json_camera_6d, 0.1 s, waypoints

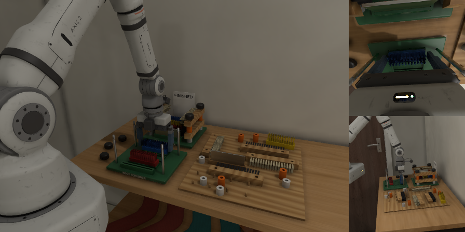R -69 105 933, 2 92 38, 91 13 -38, 110. Camera 491, -2 -93 -38
{"arm": {"position": [-0.069, 0.105, 0.933], "rotation": [0.403, -0.356, 0.843, 0.915, 0.133, -0.381], "gripper": 0.110}}

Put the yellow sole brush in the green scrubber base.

{"arm": {"position": [-0.065, 0.050, 0.909], "rotation": [0.535, -0.319, 0.782, 0.845, 0.185, -0.502], "gripper": 0.110}}
